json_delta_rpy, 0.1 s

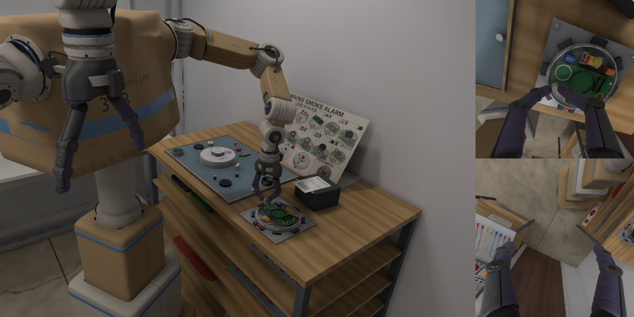R 292 -289 464, 0 0 -100, 0 100 0, 126, tips 0 -74 146, 0 74 147. L 328 326 61, -1 0 -100, 99 -11 -1, 8, tips 0 13 146, 0 -12 146. Base. Camera 657 -624 707, -37 81 -45, 90 44 5

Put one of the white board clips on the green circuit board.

{"right": {"position": {"x": -0.5, "y": 0.0, "z": 0.1}}, "left": {"position": {"x": 0.8, "y": -0.8, "z": -1.3}, "grip": 0.00}}
